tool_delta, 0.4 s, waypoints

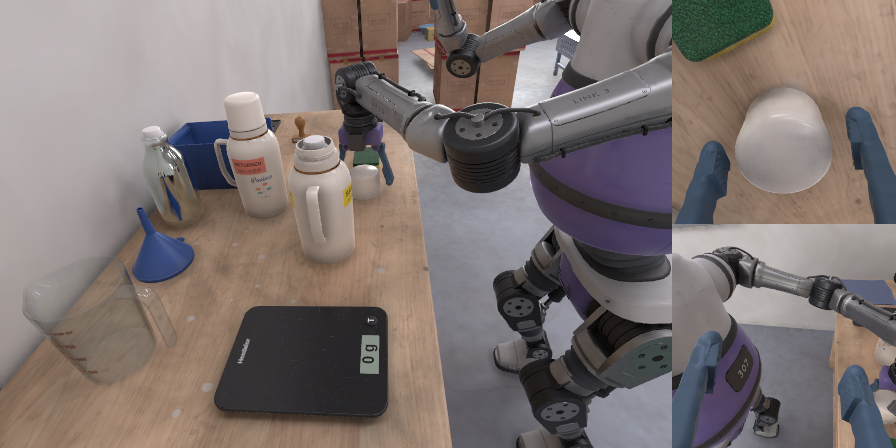R 248 92 932, 15 31 -94, -95 32 -4, 100. L 20 425 775, 1 100 0, 96 -1 -27, 100. Camera 463, -6 57 82, 99 10 0

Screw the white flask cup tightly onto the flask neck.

R500500500 L500500513500500500500
